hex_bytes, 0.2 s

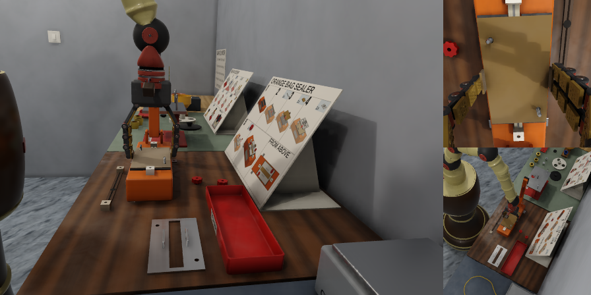R -167 236 749, -1 100 0, -98 -1 -18, 97. Base. Camera 312, 1 28 96, 100 -5 0

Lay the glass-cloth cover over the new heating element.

7F780480D800800800281800800800
